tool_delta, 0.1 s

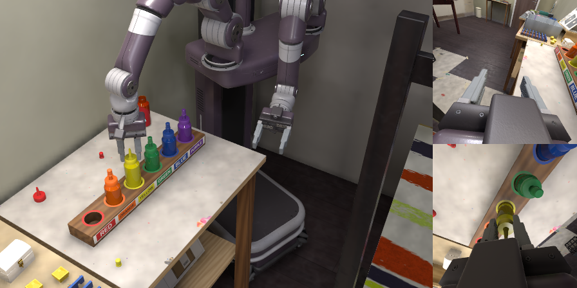R -233 863 1055, -1 100 -1, 99 1 16, 32. L 150 902 1143, -31 27 -91, -95 -1 32, 68. Base. Camera 997, 0 62 79, 100 0 0

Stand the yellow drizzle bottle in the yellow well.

R501501513500500500468 L500500500 B500500500
